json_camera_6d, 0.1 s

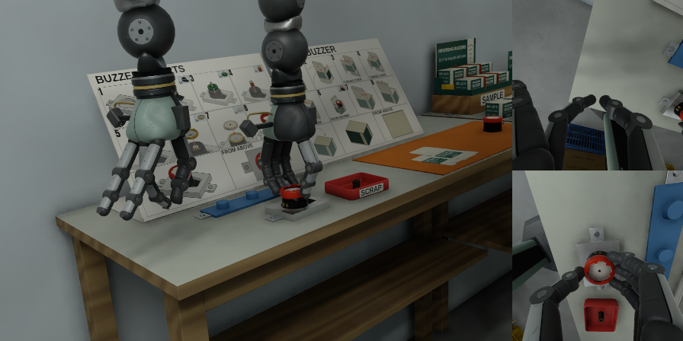R 66 27 952, 8 97 24, -61 -14 78, 42, tips 0 -28 144, 23 23 145, 0 32 147, -23 24 146. L -125 37 796, 10 96 24, 58 -26 77, 4, tips 0 12 145, 23 -101 130, 0 -10 147, -23 -101 131. Base. Camera 318, -9 -96 -25
{"right": {"position": [0.066, 0.027, 0.952], "rotation": [-0.785, 0.214, -0.582, -0.615, -0.144, 0.776], "gripper": 0.042, "thumb": [0.000, -0.028, 0.144], "index": [0.023, 0.023, 0.145], "middle": [0.000, 0.032, 0.147], "ring": [-0.023, 0.024, 0.146]}, "left": {"position": [-0.125, 0.037, 0.796], "rotation": [-0.807, -0.065, 0.587, 0.582, -0.256, 0.772], "gripper": 0.004, "thumb": [0.000, 0.012, 0.145], "index": [0.023, -0.101, 0.130], "middle": [0.000, -0.010, 0.147], "ring": [-0.023, -0.101, 0.131]}, "base": [0.000, 0.000, 0.000]}

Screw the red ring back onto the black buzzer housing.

{"right": {"position": [0.067, 0.031, 0.953], "rotation": [-0.785, 0.214, -0.582, -0.614, -0.144, 0.776], "gripper": 0.028, "thumb": [0.000, -0.016, 0.141], "index": [0.023, 0.022, 0.145], "middle": [0.000, 0.018, 0.144], "ring": [-0.023, 0.021, 0.145]}, "left": {"position": [-0.125, 0.037, 0.796], "rotation": [-0.807, -0.065, 0.587, 0.583, -0.255, 0.772], "gripper": 0.004, "thumb": [0.000, 0.012, 0.145], "index": [0.023, -0.103, 0.129], "middle": [0.000, -0.009, 0.147], "ring": [-0.023, -0.103, 0.129]}, "base": [0.000, 0.000, 0.000]}
